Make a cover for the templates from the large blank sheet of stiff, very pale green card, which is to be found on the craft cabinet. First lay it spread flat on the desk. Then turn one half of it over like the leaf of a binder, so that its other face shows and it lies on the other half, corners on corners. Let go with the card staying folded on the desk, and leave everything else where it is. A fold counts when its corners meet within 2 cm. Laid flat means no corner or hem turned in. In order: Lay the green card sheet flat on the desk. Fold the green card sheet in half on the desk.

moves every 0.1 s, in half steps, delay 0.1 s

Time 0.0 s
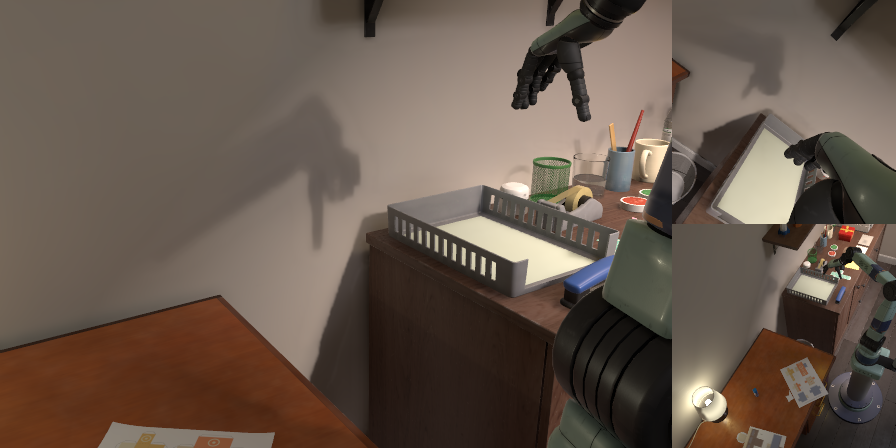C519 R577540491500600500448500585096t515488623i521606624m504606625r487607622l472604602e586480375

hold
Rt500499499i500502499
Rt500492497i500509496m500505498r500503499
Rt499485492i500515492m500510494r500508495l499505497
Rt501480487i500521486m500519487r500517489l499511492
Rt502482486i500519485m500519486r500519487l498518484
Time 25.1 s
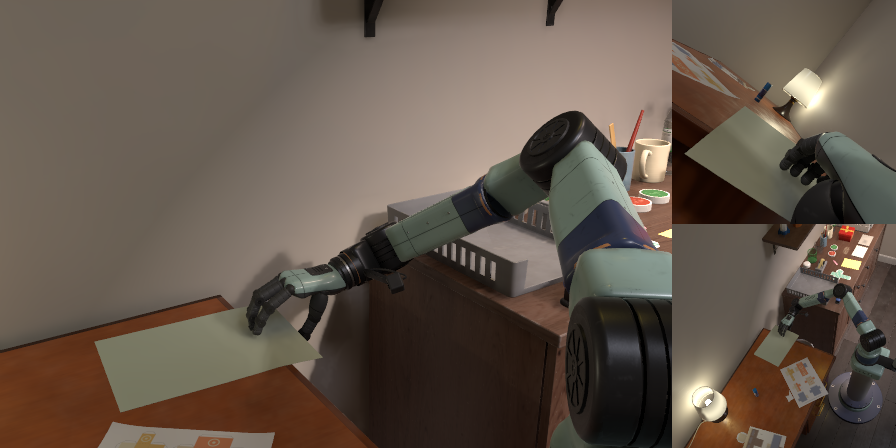C519 R476631491448581474428442463065t515508625i521587625m504589625r488585622l472587609e576553461

R483496490487500526500i500498500m500499500
R487490493490500517500t500506500i500496500m500498500r500495500l500495500
R496486496t500504500i500495500m500495500r500495500l500497500
R500482500t500504500i500495500m500489500r500495500l500496500
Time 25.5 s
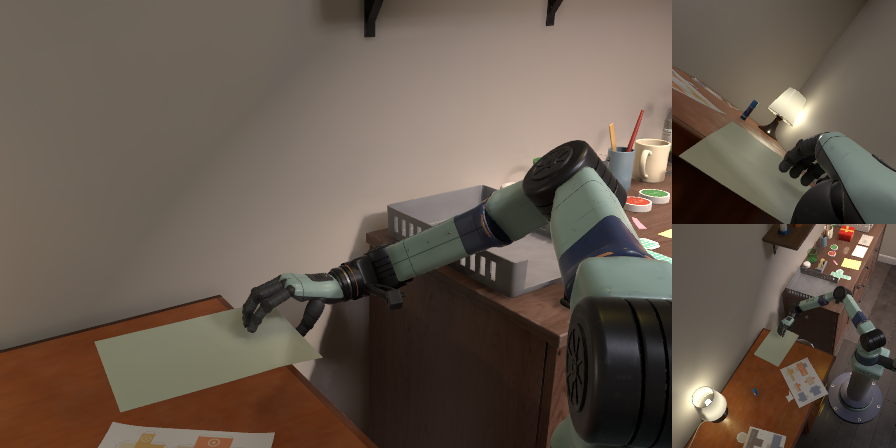C519 R473630489436569467438428468057t515512625i521583625m504586625r488583622l472584609e578563462

R504482504t500504500i500495500m500494500r500495500l500496500
R506482503500500502500t500509500i500495500m500491500r500495500l500491500
R509484505t500504500i500495500m500495500r500495500l500496500
R508484503t500508500i500490500m500490500r500490500l500492500
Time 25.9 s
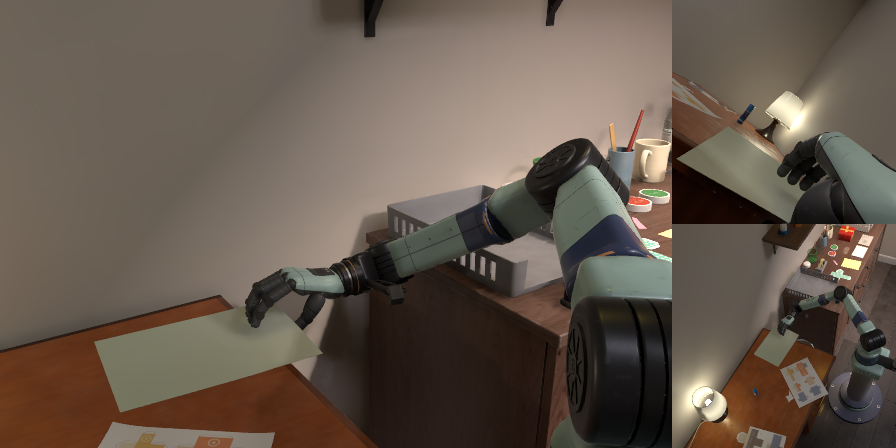C519 R473627489435568467439427469042t515519625i521577625m504575625r488577622l472577610e579562462

R509486505t500502499i500498500m499500500r500494500l500496500
R508486503t500507499i500497500m500499500r500495500l500495500
R509488505t500504500i500495500m500495500r500495500l500495500
R506488503500500498500t500510500i500488500m500488500r500489500l500490500
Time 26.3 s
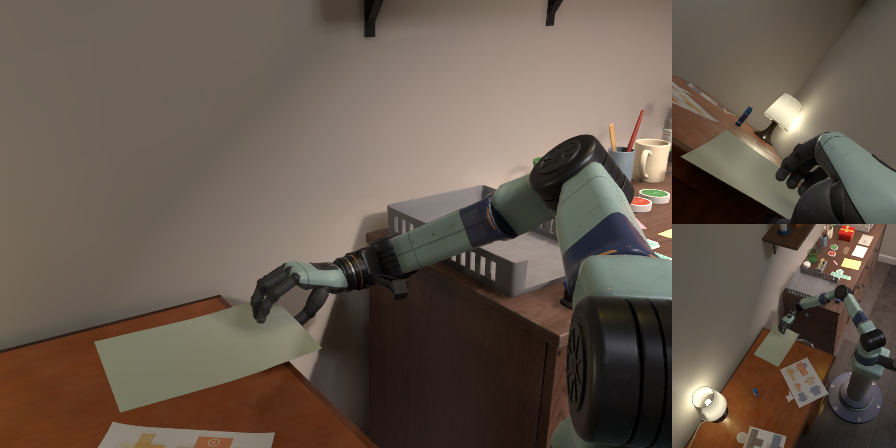C519 R475625490435568467440427469032t515524624i521572625m504572625r488569622l472571610e580561461

R507490505t500510500i500488500m500488500r500495500l500495500
R506490503502500498500t500503500i500498500m500500499r500496500l500496499
R506492503502500498500t500507498i500497498m500499499r500496500l500495500
R506490503502500498500t500503500i500494500m500495500r500495500l500494500
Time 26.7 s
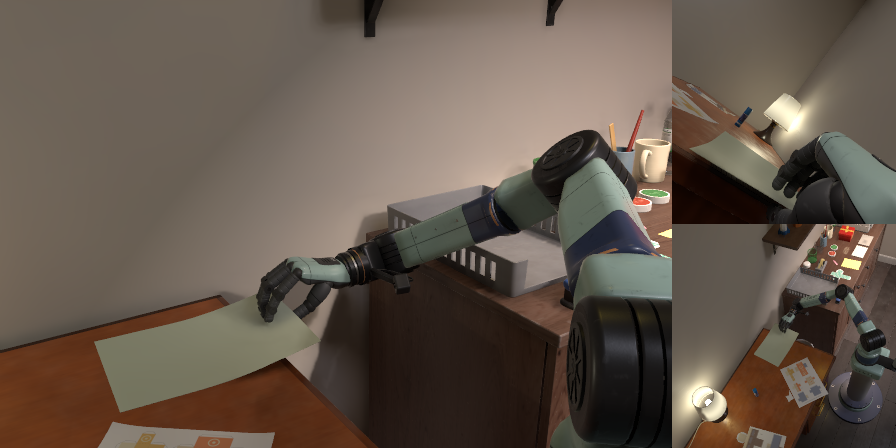C519 R476623491435569467439427469015t515532624i521561625m504562625r488562622l472564609e580559461

R504490502502500496500t500503500i500496500m500496500r500495500
R502488502502500496500t500501501i500497500m500496500r500495500l501494500
Rt500503501i500495500m500495500r500495500l500494500
Ri500496500m500496500r500494500l500494500
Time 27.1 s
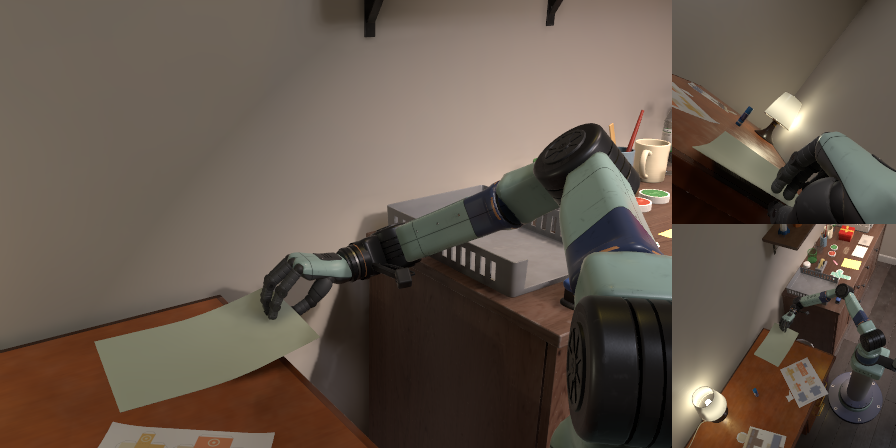C519 R476622491437570467438429468007t515535624i521557625m504558625r488556622l472558610e581557461

Rt500505500i500495500m500496500r500494500l500494500
Rt500506499i500494499m500495500r500494500
Rt500507499
Ri500494498m500495500
